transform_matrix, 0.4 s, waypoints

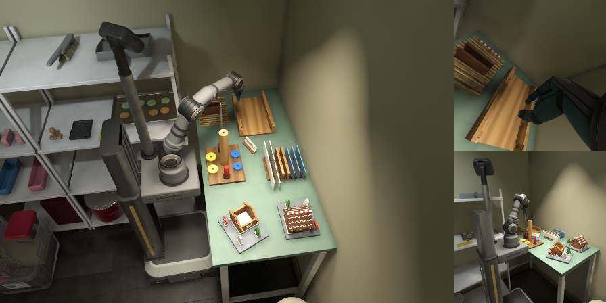R 450 335 1088, 12 -9 -99, 32 95 -4, 7, tips 13 25 105, 13 53 105, 5 37 62. Base. Camera 176 -985 2243, 10 64 -77, 99 -17 -1
matrix: -0.940 0.316 0.125 0.450 0.307 0.948 -0.085 0.335 -0.145 -0.042 -0.988 1.088; gripper: 0.007; thumb: 0.013 0.025 0.105; index: 0.013 0.053 0.105; middle: 0.005 0.037 0.062
base: 0.000 0.000 0.000

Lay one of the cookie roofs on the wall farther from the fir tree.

matrix: -0.975 0.058 0.214 0.337 0.063 0.998 0.017 0.449 -0.213 0.030 -0.977 1.013; thumb: 0.013 0.025 0.104; index: 0.012 0.053 0.106
